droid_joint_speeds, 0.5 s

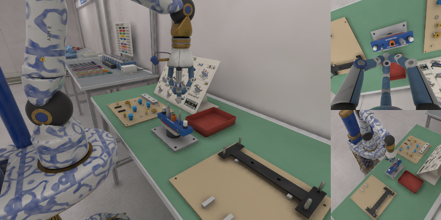R joints 25 9 13 101 -2 70 -57, 453 -93 1061, 0 0 -100, 70 71 0, 11, tips 0 -12 147, 14 7 147, -11 7 146. Torso joints 504. Base. Camera 92 -544 1269, 49 75 -44, 83 -56 -1

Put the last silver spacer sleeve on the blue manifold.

[0.03, 0.01, -0.02, 0.04, 0.00, -0.04, -0.05, 1.00, 0.002, -0.008, 0.003, 0.007, 0.006, 0.005, -0.009, 0.006, 0.005, 0.000, 0.000, 0.000, 0.000]
